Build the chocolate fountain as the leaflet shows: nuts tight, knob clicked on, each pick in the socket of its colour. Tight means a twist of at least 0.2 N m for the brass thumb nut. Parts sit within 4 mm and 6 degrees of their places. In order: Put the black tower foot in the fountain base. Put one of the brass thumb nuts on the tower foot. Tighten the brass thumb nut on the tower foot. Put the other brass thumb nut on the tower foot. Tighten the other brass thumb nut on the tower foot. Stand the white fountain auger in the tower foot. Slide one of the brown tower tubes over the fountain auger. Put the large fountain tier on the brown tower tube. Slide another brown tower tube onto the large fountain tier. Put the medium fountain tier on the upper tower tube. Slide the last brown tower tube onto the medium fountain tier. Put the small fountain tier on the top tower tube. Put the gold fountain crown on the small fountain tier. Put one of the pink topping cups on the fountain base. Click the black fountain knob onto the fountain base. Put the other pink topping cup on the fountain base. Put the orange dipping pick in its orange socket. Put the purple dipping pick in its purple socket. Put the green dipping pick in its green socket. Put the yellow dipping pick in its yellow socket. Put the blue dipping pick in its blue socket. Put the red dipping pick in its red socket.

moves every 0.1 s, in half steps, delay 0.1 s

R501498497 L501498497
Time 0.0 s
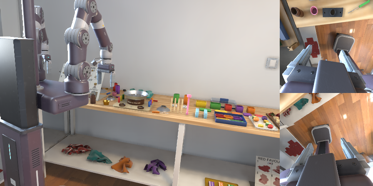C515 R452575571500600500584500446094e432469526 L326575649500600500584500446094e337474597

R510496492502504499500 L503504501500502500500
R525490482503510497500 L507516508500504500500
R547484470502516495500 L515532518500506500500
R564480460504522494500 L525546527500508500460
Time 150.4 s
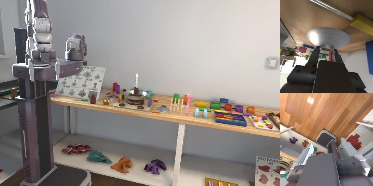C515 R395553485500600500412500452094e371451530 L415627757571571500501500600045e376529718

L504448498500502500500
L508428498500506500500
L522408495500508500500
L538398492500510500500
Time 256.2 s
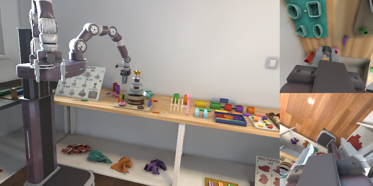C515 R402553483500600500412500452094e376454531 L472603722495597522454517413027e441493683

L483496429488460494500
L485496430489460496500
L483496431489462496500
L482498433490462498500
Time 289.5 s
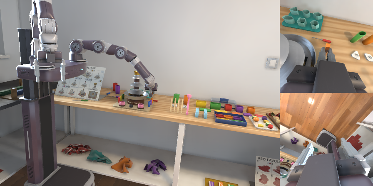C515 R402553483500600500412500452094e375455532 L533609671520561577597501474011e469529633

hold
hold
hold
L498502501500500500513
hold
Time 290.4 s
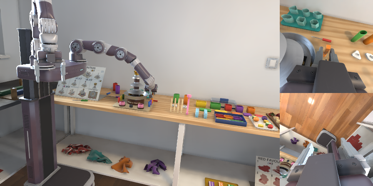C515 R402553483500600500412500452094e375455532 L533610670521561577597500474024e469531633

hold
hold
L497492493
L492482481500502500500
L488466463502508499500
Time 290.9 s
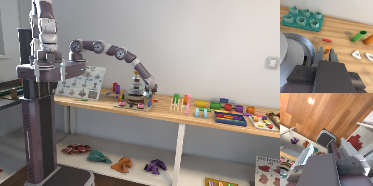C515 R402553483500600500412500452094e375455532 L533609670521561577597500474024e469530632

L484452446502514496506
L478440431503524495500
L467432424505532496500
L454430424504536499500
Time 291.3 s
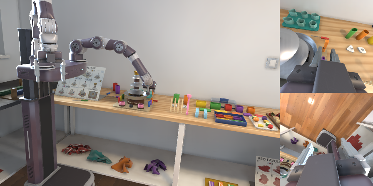C515 R402553483500600500412500452094e375455532 L531602661528559576594499466030e467516626

L441432430504538502500
L428436440501540504500
L417442451499538508500
L407452467499536511500
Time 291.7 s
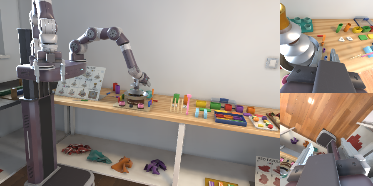C515 R402554483500600500412500452094e376455532 L519587645550557565579500439030e457494619

L401462482498536514500
L398476500497536518500
L396486515496534521500
L401500531495532522500
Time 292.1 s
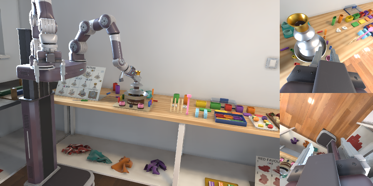C515 R402554483500600500412500452094e376455532 L499578640560563549560505420030e444477620

L407510544494530525500
L416520555493528526500
L425528560493528526500
L433534564494526528500
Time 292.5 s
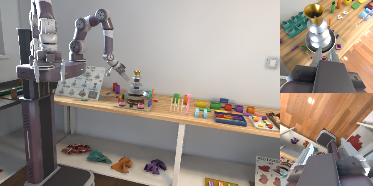C515 R402553483500600500412500452094e376455532 L480580648558574533539510408030e436469632

L442538568493524529500
L451542570494524531500
L457546574495524532500
L463548576495522532500
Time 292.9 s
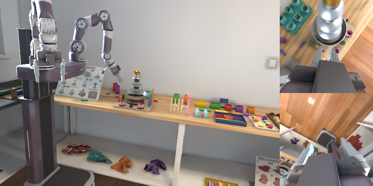C515 R402553483500600500412500452094e376455532 L467588662546587519518511402030e435470650

L471550575495520532500
L477552573496520534500
L479552573498520535500
L487550573498518535500
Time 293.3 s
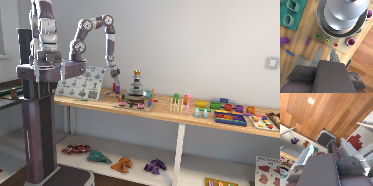C515 R402553483500600500412500452094e376455532 L461599677527596509500509400030e437475668

L493550570498516535500
L497550569498516535500
L501550571499516534500
L506550567502516534500
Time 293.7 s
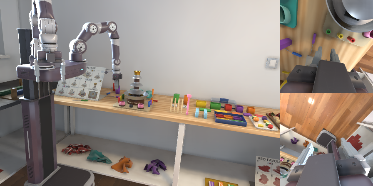C515 R402553483500600500412500452094e376455532 L459609690505600505487506401030e442486680

L508550561504514533500
L509544547503512529500
L510538531504508520500
L507526512503506510500
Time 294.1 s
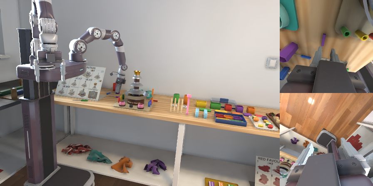C515 R402553483500600500412500452094e376455532 L459621705479598505474500403030e448502685

L504516502
L500506497
L500502497
hold
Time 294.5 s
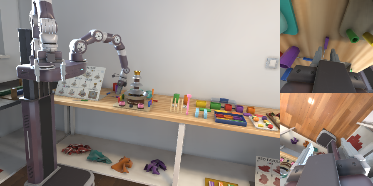C515 R402553483500600500412500452094e376455532 L460625707475596507472499404030e450508686

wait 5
L499498498
hold
hold
L500508500500498500500
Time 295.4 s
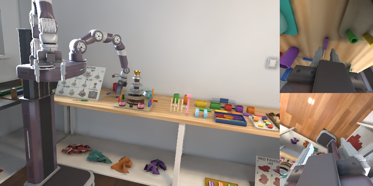C515 R402553483500600500412500452094e376455532 L461626707475597507472500404030e450508686

L501520502
L501526504
L501526504
L500522500
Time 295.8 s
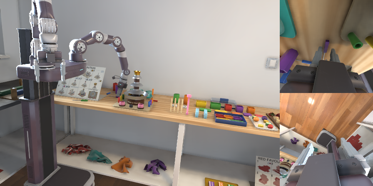C515 R402553483500600500412500452094e376455532 L461630707475596507473499404030e451512686

L499516498
L499508498
hold
hold
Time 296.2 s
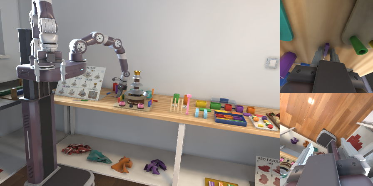C515 R402553483500600500412500452094e376455532 L461633707475596507473500404030e451515687

L498498501500498500479
hold
hold
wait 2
L499498498500500497497
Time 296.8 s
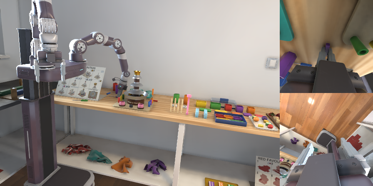C515 R402553483500600500412500452094e376455532 L461633707475596506474500404011e451516687

hold
L499498498500500500500
hold
hold
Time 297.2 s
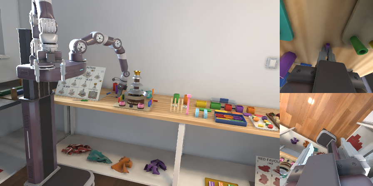C515 R402553483500600500412500452094e376455532 L461633707475597507474500404011e451515687

L497486500
L497472500
L503450500500498490500
L507432499501494482500
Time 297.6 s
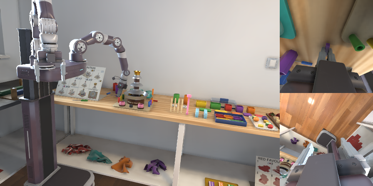C515 R402553483500600500412500452094e376455532 L461631707475597507474500404011e451513686

L518418501501490473500
L530412502501488466500
L539412504500488464500
L547414504501488466500
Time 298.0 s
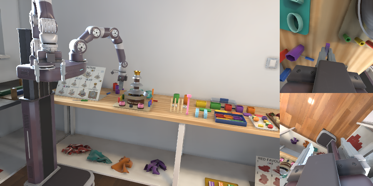C515 R402553483500600500412500452094e376455532 L465615708493600507480505402011e445496686

L554418503502486465500
L555422502502486465500
L558424499502486468500
L564426497502486468500
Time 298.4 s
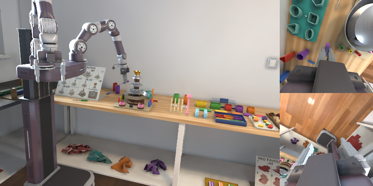C515 R402553483500600500412500452094e376455532 L477596708520597509493511401011e439482682

L569426493504484466500
L571424489504484466500
L574424484504482466500
L576426480505482465500
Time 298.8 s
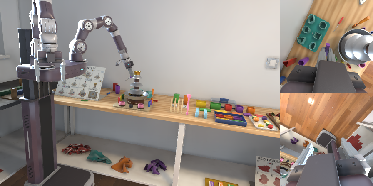C515 R402553483500600500412500452094e376455532 L492581707541590516507514401011e433475674

L577428474505480465500
L575430468505480465500
L574434458505480468500
L572438449506478469500
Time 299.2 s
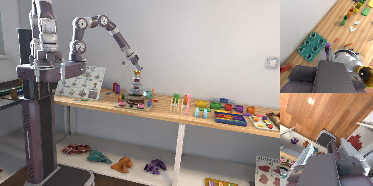C515 R402553483500600500412500452094e376455532 L506568702557579525523514404011e429476663

L569444439506476469500
L566454432507476471500
L558468422509476472500
Re500498500 L551484413509474472500e519542444
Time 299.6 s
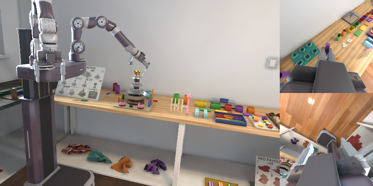C515 R402553483500600500412500452094e376455532 L522556687567562541544511411011e429478653

Re500496500 L541508410509474472500e528556442
L529530412510474474500
L518554421511472476500
L510574433510470477500
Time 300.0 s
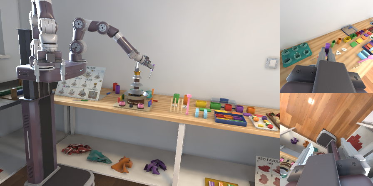C515 R402553483500600500412500452094e376455532 L530559669567546558562507422011e436488641

L502588452509470480500
L496594467511472481500
L493592482510474484500
L492582493508476488500
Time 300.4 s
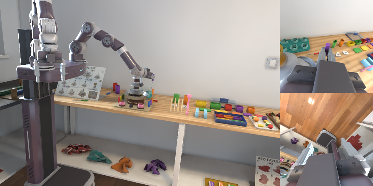C515 R402553483500600500412500452094e376455532 L531578659558532575579502438011e447510629

L493566498507482492500
L494552502503488495500
Re502498499 L497534503503494497500e505548496
Re502496499 L497518503e500530500
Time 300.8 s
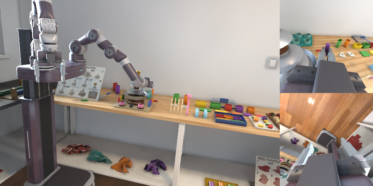C515 R402553483500600500412500452094e376455532 L530590658550526583586500448011e453528624

L498506501500500500500
L498502501
hold
hold
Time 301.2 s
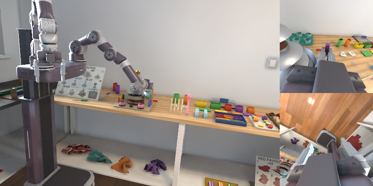C515 R402554483500600500412500452094e376455531 L530593658549526583586500449011e453532624

hold
hold
L497498503
L498498504
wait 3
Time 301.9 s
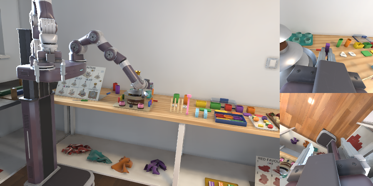C515 R402553483500600500412500452094e376455531 L530593659549526583586500449011e453532625

L498504501
L498510504
L498518504
L498524501
L498528501
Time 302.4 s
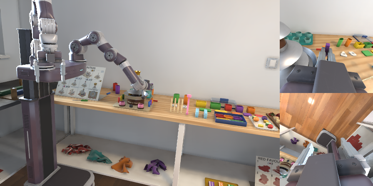C515 R402553483500600500412500452094e376455531 L530595659549526583586500449011e453534625

L498530501
L498536501
L497542500
L497536500
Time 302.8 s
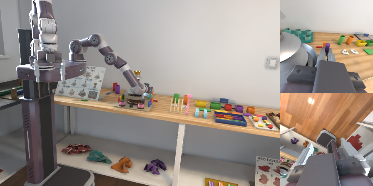C515 R402553483500600500412500452094e376455531 L530602659549526583586500449011e454540625

Re502498499 L498526501e506518498
L498512501
hold
hold
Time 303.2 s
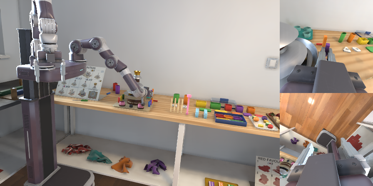C515 R402553483500600500412500452094e376454531 L530608659549525583586500449011e455545624

hold
L498490501
L498480501
L498472501
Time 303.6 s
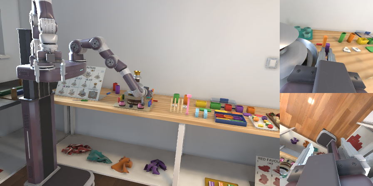C515 R402554483500600500412500452094e376454531 L530607659549525583586500449011e455545624

L497470503
L498470501
L498472501
L498472501
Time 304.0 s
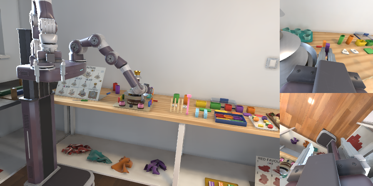C515 R402553483500600500412500452094e376454531 L530602659549526583586500449011e455539624

L498472501
L498470501
L498472501
L498482501
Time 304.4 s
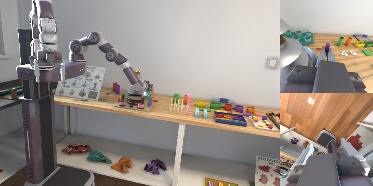C515 R402553483500600500412500452094e376454531 L530596659549526583586500449011e455533624

hold
hold
L498498501
L498498501
L500502503496500501500
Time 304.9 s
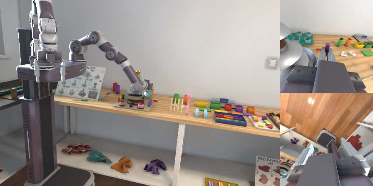C515 R402553483500600500412500452094e376454531 L530594659549526583586500449011e454531624

L502508506491500502500
L503510507490500503500
L501510507491500502500
L500510503
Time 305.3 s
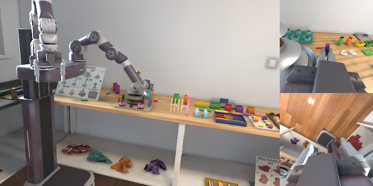C515 R402553483500600500412500452094e376454531 L531596660549531582586499449011e455530625

L498510501
L498510501
L498508501
L498508501
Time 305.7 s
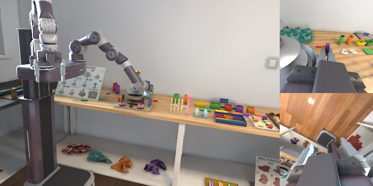C515 R402553483500600500412500452094e376454531 L531599660549532581586498449011e455532626

L498510501
L498512501
L498510501
L498510501
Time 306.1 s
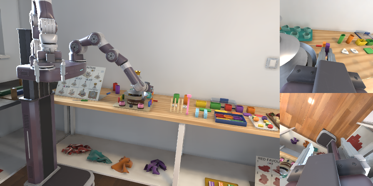C515 R402553483500600500412500452094e376454531 L531601660549532581586498449011e455534626

L498510501
L498510501
L498510501
L498510501
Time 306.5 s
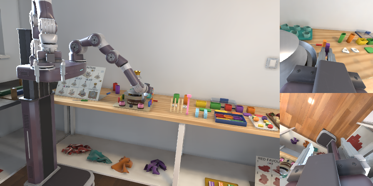C515 R402553483500600500412500452094e376454531 L531604660549532581586498449011e456536625

L498510501
L498510501
L498510501
L498510501
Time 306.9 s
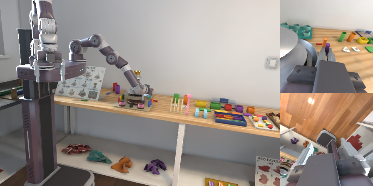C515 R402553483500600500412500452094e376454531 L531606660549532581586498449011e456539625

L498512501
L498510501
L498512501
L498498501
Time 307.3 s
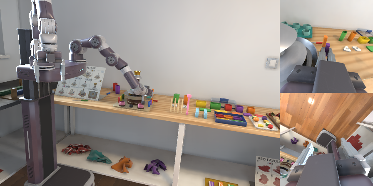C515 R402553483500600500412500452094e376454531 L531608660549532581586498449011e456541625

hold
hold
hold
hold
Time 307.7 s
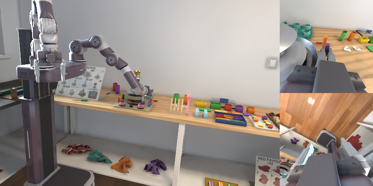C515 R402554483500600500412500452094e376454531 L531608660549532581586499449011e456541625

hold
L501498502500500500513
hold
hold
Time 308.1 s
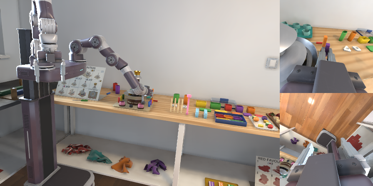C515 R402553483500600500412500452094e376454531 L531608660549532581586499449024e456541625

L498500501
hold
hold
L492494493
